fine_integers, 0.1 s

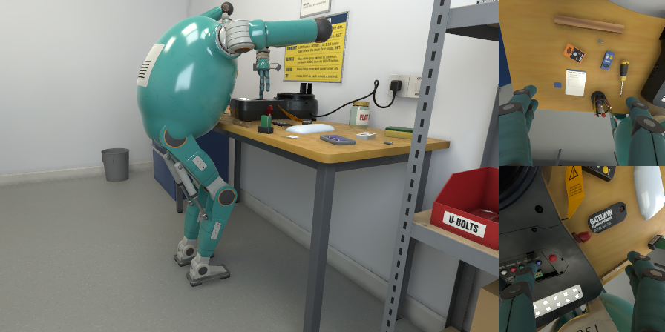R 278 -104 880, -13 -27 -95, -41 -86 30, 126, tips 0 -76 145, 12 74 146, -12 74 147. L 339 406 1081, 0 1 -100, 0 -100 -1, 126, tips 0 75 145, 12 -74 147, -12 -74 147. Base. Camera -532 -1382 936, 49 83 -26, 87 -50 3
27834,-10446,88026,27732,-6270,-951,12610,0,-7562,14550,1152,7429,14632,-1152,7375,14671,33948,40613,108143,-31356,31,35,12610,0,7514,14544,1151,-7408,14653,-1152,-7408,14653,0,0,0

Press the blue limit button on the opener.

27631,-10949,87427,27696,-6263,-973,12610,0,-7479,14554,1152,7399,14618,-1152,7373,14655,33956,40633,108151,-31355,31,28,12610,0,7514,14544,1152,-7408,14653,-1152,-7407,14653,-1,4,5
